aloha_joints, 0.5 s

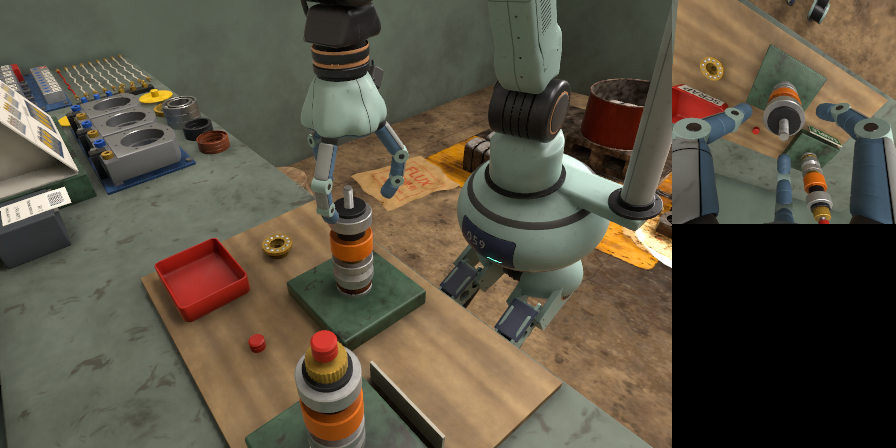R joints -12 9 80 -3 79 -77, 467 87 1065, 1 0 -100, 2 100 0, 81, tips 0 -49 146, 42 24 146, -42 24 146. Torso joints 156. Base. Camera 734 474 1365, -43 -68 -60, -81 58 -7
[-0.202, 0.154, 1.404, -0.045, 1.383, -1.347, 0.57, 0.000, -0.049, 0.146, 0.042, 0.024, 0.146, -0.042, 0.024, 0.146, 0.156, 0.000, 0.000, 0.000]

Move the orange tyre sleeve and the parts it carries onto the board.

[-0.200, 0.164, 1.504, -0.045, 1.273, -1.345, 0.50, 0.000, -0.044, 0.146, 0.038, 0.021, 0.146, -0.038, 0.022, 0.147, 0.156, 0.000, 0.000, 0.000]
